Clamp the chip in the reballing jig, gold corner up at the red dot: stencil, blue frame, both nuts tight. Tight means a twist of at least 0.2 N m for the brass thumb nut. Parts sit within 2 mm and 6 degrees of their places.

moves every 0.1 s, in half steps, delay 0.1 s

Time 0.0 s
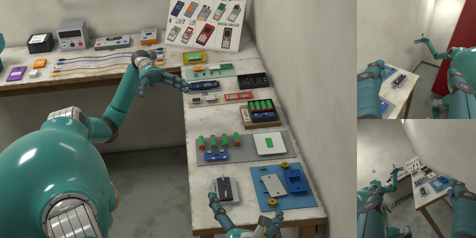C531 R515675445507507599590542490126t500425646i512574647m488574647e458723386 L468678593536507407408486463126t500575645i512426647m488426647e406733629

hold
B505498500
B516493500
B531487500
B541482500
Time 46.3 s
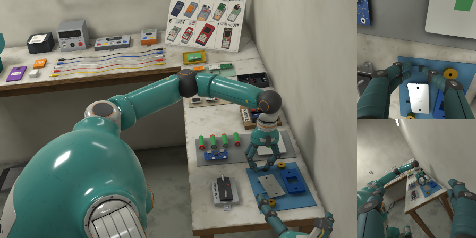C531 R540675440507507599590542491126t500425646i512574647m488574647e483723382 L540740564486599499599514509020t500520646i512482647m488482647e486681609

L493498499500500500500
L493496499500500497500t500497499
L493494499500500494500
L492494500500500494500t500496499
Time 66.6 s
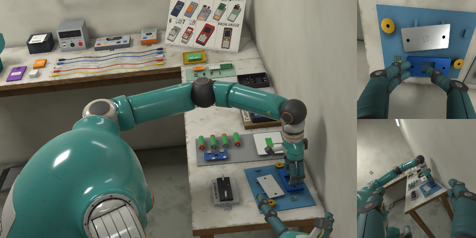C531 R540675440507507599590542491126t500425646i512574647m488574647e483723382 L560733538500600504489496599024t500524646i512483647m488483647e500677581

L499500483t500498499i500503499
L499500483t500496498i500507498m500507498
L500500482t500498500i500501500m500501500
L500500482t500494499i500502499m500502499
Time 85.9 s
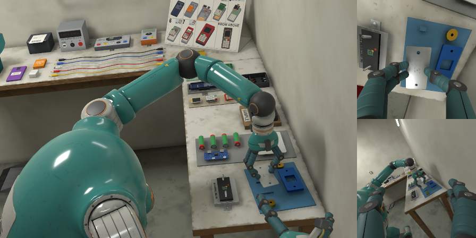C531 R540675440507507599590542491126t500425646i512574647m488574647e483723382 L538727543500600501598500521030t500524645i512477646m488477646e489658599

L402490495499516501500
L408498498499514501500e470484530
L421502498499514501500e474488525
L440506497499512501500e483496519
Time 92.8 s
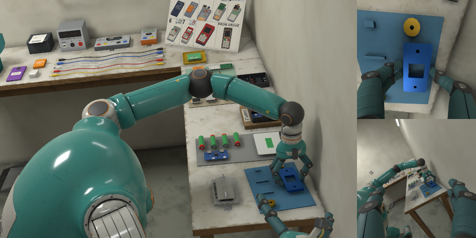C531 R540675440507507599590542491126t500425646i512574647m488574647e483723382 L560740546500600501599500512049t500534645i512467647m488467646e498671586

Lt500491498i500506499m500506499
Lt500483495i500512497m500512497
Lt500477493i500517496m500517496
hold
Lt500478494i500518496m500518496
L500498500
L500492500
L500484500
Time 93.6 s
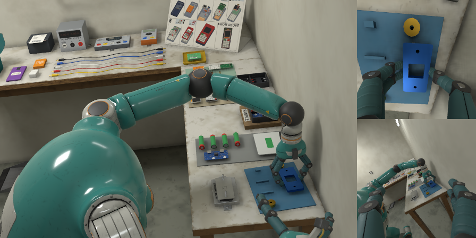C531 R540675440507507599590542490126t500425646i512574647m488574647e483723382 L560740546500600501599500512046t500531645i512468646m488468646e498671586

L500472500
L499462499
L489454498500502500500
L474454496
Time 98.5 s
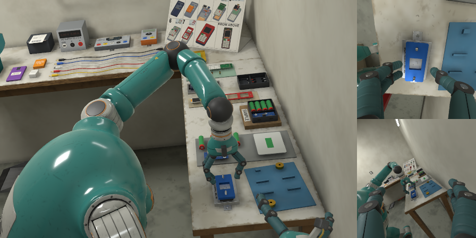C531 R540675440507507599590542491126t500425646i512574647m488574647e483723382 L510728542500600500600500509057t500537645i512463646m488463646e480656610

L560500532500430500500e500496497
L579500541500420500500e501500499
L592502548499418501500
L599504552500418500500
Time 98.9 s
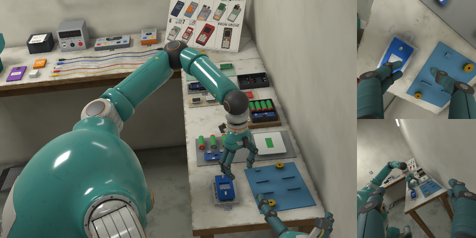C531 R540675440507507599590542490126t500425646i512574647m488574647e483723382 L527728551500600500576501565057t500537645i512463646m488463646e481656609

L600510553500418500500
L598516553500418500500
L587520546500418500500
L571520537501422499500
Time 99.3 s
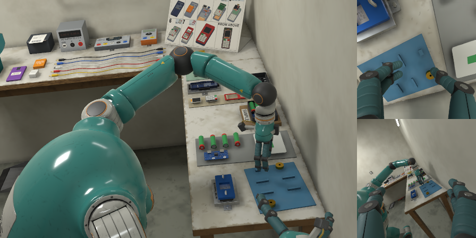C531 R540675440507507599590542490126t500425646i512574647m488574647e483723382 L546731561499600499530501595057t500537645i512463646m488463646e485659606

L549514526501438499500
L529508515501458499500
L513502506501478499500
hold
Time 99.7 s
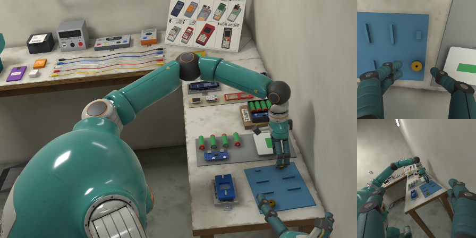C531 R540675440507507599590542490126t500425646i512574647m488574647e483723382 L555734566500600500489500599057t500537645i512463646m488463646e489663601

L500498500500500500500
hold
hold
L503504500t500496500i500504500m500504500
L503510500t500488500i500512500m500512500
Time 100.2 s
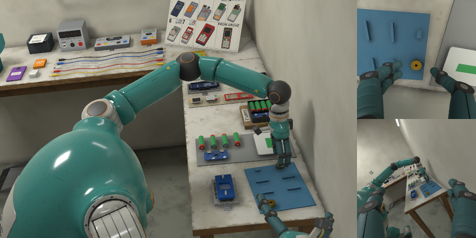C531 R540675440507507599590542490126t500425646i512574647m488574647e483723382 L555733566500600500488500599057t500537645i512463646m488463646e489663601

L501518501
L500522500t500498500i500502500m500502500
L500524500t500491498i500507499m500507499
L500524500t500498500i500502500m500502500
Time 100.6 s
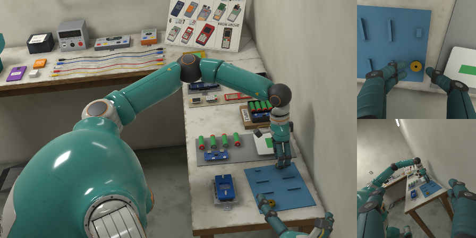C531 R540675440507507599590542490126t500425646i512574647m488574647e483723382 L556737566500600500489500599038t500528645i512473647m488473647e490664600

L500518500t500489497i500509498m500509498e504502498
L500512500t500501501i500501500m500502500
Lt500496499i500504499m500504499
Lt500504502i500498501m500498501
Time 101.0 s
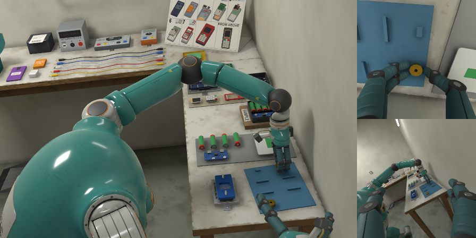C531 R540675440507507599590542491126t500425646i512574647m488574647e483723382 L556741566500600500489500599027t500522644i512478646m488478646e490666600

hold
hold
Lt500496501i500503501m500503501
Lt500495500
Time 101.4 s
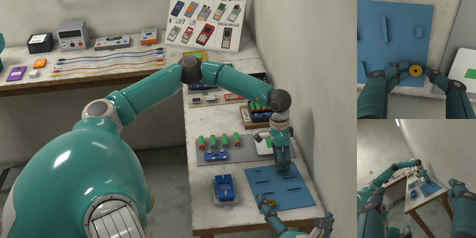C531 R540675440507507599590542491126t500425646i512574647m488574647e483723382 L556741566500600500489500599030t500525645i512478646m488477646e490666600

Lt500495500i500504501m500504501
Lt500494500i500505500m500505500
Lt500499500i500506500m500506500
Li500506499m500506499
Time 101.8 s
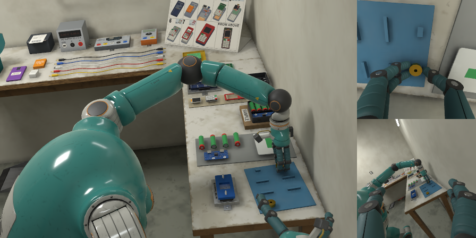C531 R540675440507507599590542491126t500425646i512574647m488574647e483723382 L556740565500600499489501599023t500521646i512480647m488480647e490665600

Li500506499m500501499
Li500506499
Lt500495498i500503499m500503499
Lt500489496i500507498m500508498
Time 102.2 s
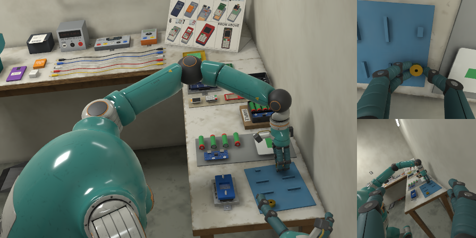C531 R540675440507507599590542491126t500425646i512574647m488574647e483723382 L556741565500600499489501599021t500521646i512483647m488483646e490665600

Lt500483494i500511496m500512497
Lt500482493i500513495m500512496
hold
hold
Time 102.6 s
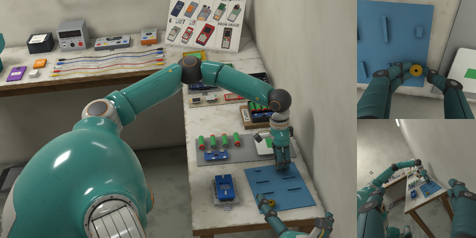C531 R540675440507507599590542491126t500425646i512574647m488574647e483723382 L556741566500600500489500599017t500519646i512484646m488485646e490666600

L500498500t500484494i500511496
L500490500
L500476500
L499460499
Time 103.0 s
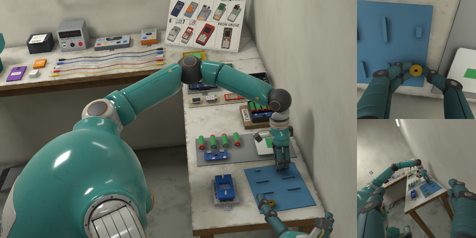C531 R540675440507507599590542490126t500425646i512574647m488574647e483723382 L556740566500600500489500599017t500519646i512484646m488485646e490665600

L490452496
L475448491500496500500
L452452484500494500500
L427460477500492500500
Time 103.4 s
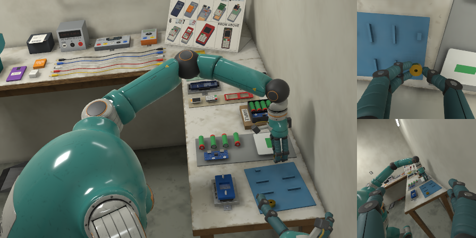C531 R540675440507507599590542491126t500425646i512574647m488574647e483723382 L553730565500600500488500599017t500519646i512484646m488485646e488660602

L407472472499490501500
L395486467499490501500
L389496465500490503500e460470529
L389500465500490503500e463470523
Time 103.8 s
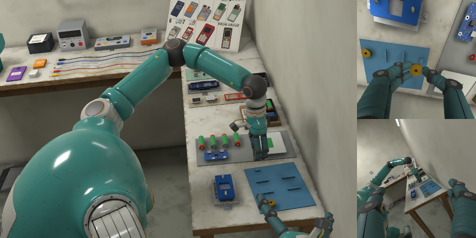C531 R540675440507507599590542491126t500425646i512574647m488574647e483723382 L531724558501600500480500598017t500519646i512484646m488485646e477651611

L401502470499490501500
L419502476499492501500
L445506483500494503500
L470512489500496503500
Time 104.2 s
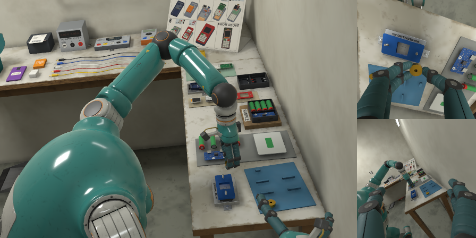C531 R540675440507507599590542491126t500425646i512574647m488574647e483723382 L512724552501600500474500596017t500519646i512484646m488485646e472647614

L487516494499498501500
L496514499
L499510501m500512495
hold
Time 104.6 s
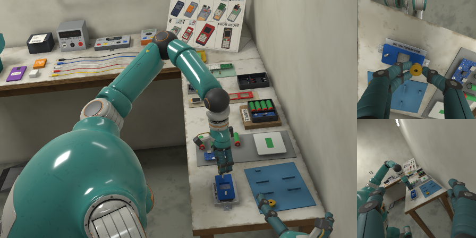C531 R540675440507507599590542491126t500425646i512574647m488574647e483723382 L509727551500600500472500596017t500519646i512484646m488485646e472649615

hold
hold
L503502500500506500500
L503506503500512500500
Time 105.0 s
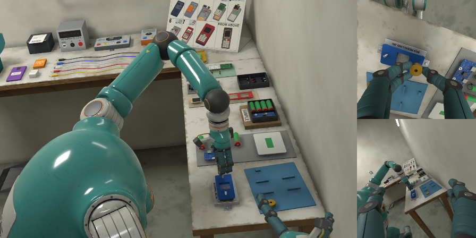C531 R540675440507507599590542490126t500425646i512574647m488574647e483723382 L509727551500600500473500596017t500519646i512484646m488485646e472649615

L503514503501514501500
L503518503501512501500
L501520501
L500518500
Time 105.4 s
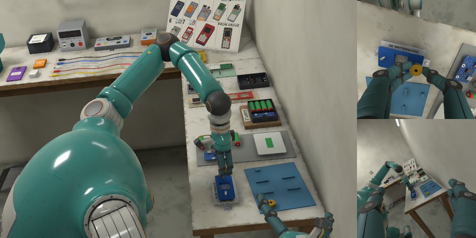C531 R540675440507507599590542490126t500425646i512574647m488574647e483723382 L509730552499600500481499598017t500519646i512484646m488485646e473650614

L500514500
L500510500
hold
hold
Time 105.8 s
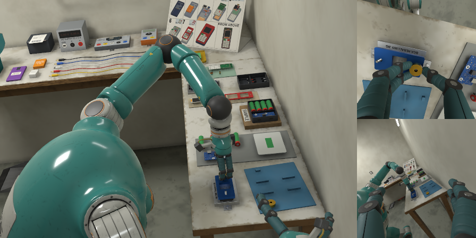C531 R540675440507507599590542490126t500425646i512574647m488574647e483723382 L509733552499600500482499598017t500519646i512484646m488485646e474652614

L501502501499534499500t500486495i500510497m500511496
L501502501499570499500t500487495i500509497m500510496e499506504
L501502501500592500500t500488496i500508498m500509497
L500502500501606499500t500489496m500508497
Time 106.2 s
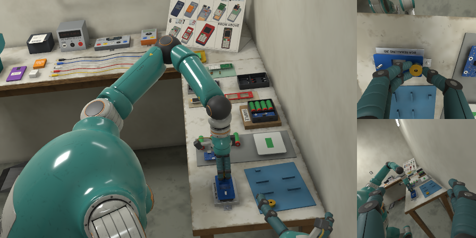C531 R540675440507507599590542491126t500425646i512574647m488574647e483723382 L509733552500600500515500599017t500519646i512483647m488485646e474653615

L501502501500612497500t500490496e501508501
L500502503499614499500
L500502503500612500500t500491497
L501502501501612499500i500508497e503510503
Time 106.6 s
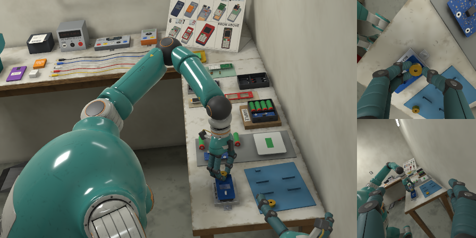C531 R540675440507507599590542491126t500425646i512574647m488574647e483723382 L509733551499600500584501555018t500518645i512483647m488484646e475655616

L501502501500612497500
L500502503500612497500
L500502503499614499500e500510503
L501502501499614499500t500491497i500507498m500508497
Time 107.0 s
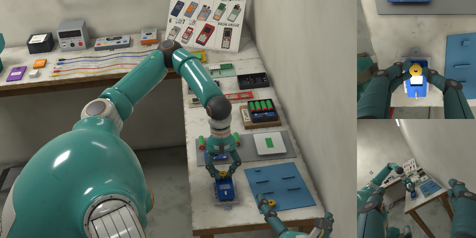C531 R540675440507507599590542491126t500425646i512574647m488574647e483723382 L509733551500600500599500485018t500519646i512483646m488484646e475657616

L501500501500612497500
L501500501500612497500e500508503
L501502501500614497500
L501500501500614497500e499508504
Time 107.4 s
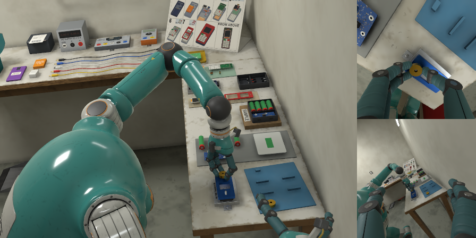C531 R540675440507507599590542491126t500425646i512574647m488574647e483723382 L509733551499600500554500416018t500519646i512483646m488484646e475659617

L501500501499612499500
L501502501500612500500e501506501
L501500501499614499500
L501500501499614499500
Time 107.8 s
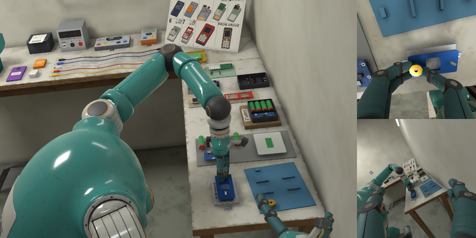C531 R540675440507507599590542491126t500425646i512574647m488574647e483723382 L509733551499600500473500404018t500519646i512484646m488485646e475661617

L501500501499612499500e499508504
L503500500500612497500
L501500499500612497500e500506503
L500500500499614499500
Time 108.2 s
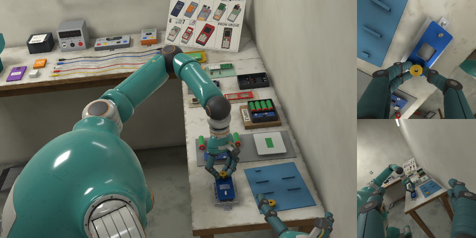C531 R540675440507507599590542491126t500425646i512574647m488574647e483723382 L509733551500600501406500466018t500519646i512484646m488485646e475663618

L500500500499614499500e500506500
L500500500500612500500
L499500499500612500500t500493498i500504499m500505499
L499500499500606500500e500506503
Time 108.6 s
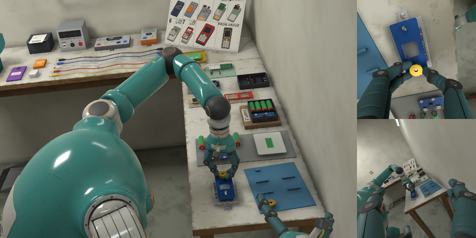C531 R540675440507507599590542491126t500425646i512574647m488574647e483723382 L509733552500600500408500538018t500519646i512483647m488485646e475664618

L499500499500566500500i500505498m500506498
L499500499500524500500t500492497i500506498m500508497
Lt500491497i500507498
hold
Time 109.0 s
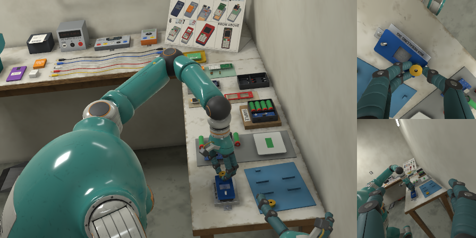C531 R540675440507507599590542491126t500425646i512574647m488574647e483723382 L509733552500600500438500579018t500519646i512483647m488485646e475665618

Lt500493498i500505499m500506498
L497500500500496500500t500498499i500502499m500502499
L497500500500492500500t500501500i500499500m500499500
L499500499499480501500t500502500i500498500m500498500
L499500499499462501500t500503500i500497500m500498500
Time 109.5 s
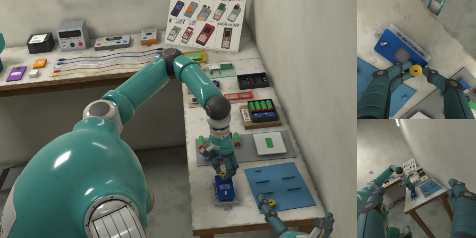C531 R540675440507507599590542490126t500425646i512574647m488574647e483723382 L509733552500600500435500576020t500520646i512482647m488483646e475665619

L499500499500430500500e500492497
L499500499501402501500m500499500
L500500500501388501500m500499500
L500502500501386501500t500499500e500488497
